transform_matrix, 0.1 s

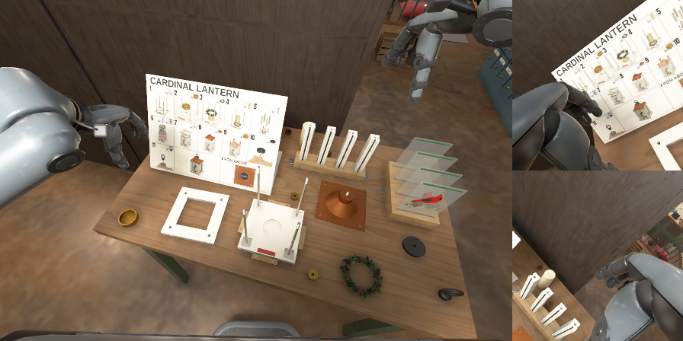R 539 -268 1250, 0 0 -100, 100 0 0, 96, tips 17 -13 122, 29 106 123, 6 107 125, -18 107 121. L 474 281 1112, 0 0 -100, -100 9 0, 70, tips 17 -5 124, 28 -92 125, 6 -90 125, -13 -41 66. Base. Head 1 53. Camera 124 1 1496, 60 1 -80, 2 -100 0
right matrix: 0.001 1.000 -0.001 0.539 1.000 -0.001 0.001 -0.268 0.001 -0.001 -1.000 1.250; gripper: 0.096; thumb: 0.017 -0.013 0.122; index: 0.029 0.106 0.123; middle: 0.006 0.107 0.125; ring: -0.018 0.107 0.121
left matrix: -0.088 -0.996 0.005 0.474 -0.996 0.088 0.000 0.281 0.000 -0.005 -1.000 1.112; gripper: 0.070; thumb: 0.017 -0.005 0.124; index: 0.028 -0.092 0.125; middle: 0.006 -0.090 0.125; ring: -0.013 -0.041 0.066
base: 0.000 0.000 0.000
head: 0.017 0.921

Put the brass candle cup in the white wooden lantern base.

right matrix: 0.001 1.000 0.000 0.539 1.000 -0.001 0.000 -0.268 0.000 0.000 -1.000 1.250
left matrix: -0.114 -0.993 -0.004 0.461 -0.994 0.114 0.000 0.307 0.001 0.004 -1.000 1.057; gripper: 0.068; thumb: 0.017 -0.002 0.123; index: 0.028 -0.092 0.124; middle: 0.006 -0.092 0.125; ring: -0.013 -0.041 0.067
base: 0.000 0.000 -0.001
